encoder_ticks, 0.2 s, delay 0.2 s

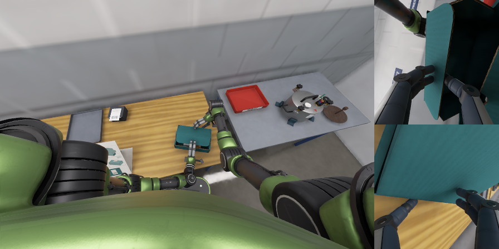R joints -12 20 67 1 -90 -107, 523 -32 104, -35 57 -75, -35 66 66, 75, tips 0 -47 145, 12 46 147, -12 45 147. L joints -73 -13 71 -84 -66 118, 381 4 144, 92 -1 38, 38 -1 -92, 5, tips 0 10 146, 12 -12 147, -12 -12 147. Torso joints 766. Base. Camera 95 8 952, 46 6 -89, 12 -99 0
1906,2281,2812,2058,1025,830,75,0,-47,145,12,46,147,-12,45,147,1220,1901,2860,1096,1296,3387,5,0,10,146,12,-12,147,-12,-12,147,766,0,0,2048

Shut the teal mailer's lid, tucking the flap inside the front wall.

1901,2285,2806,2048,1030,820,70,0,-42,146,12,46,147,-12,45,147,1231,1864,2962,1242,1339,3261,19,0,20,145,12,-18,146,-12,-18,146,766,0,0,2048
